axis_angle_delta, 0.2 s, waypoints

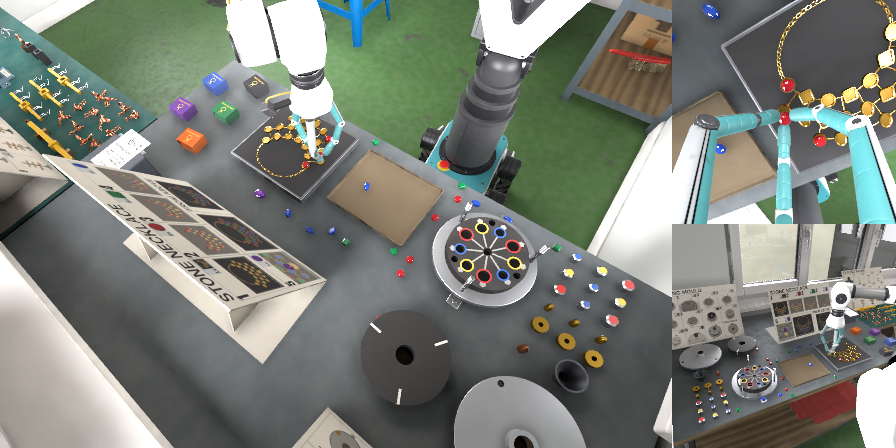R 505 -262 51, 0 0 -100, -91 -42 0, 11, tips 0 -12 199, 12 7 200, -9 5 199. Base. Camera 898 60 668, -37 -29 -88, -51 86 -7

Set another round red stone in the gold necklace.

position: 0.0 0.0 -0.9; gripper: 0.0; thumb: 0.0 0.4 -0.1; index: -0.6 -0.4 -0.2; middle: 0.4 -0.3 -0.2
base: 0.0 0.0 0.0
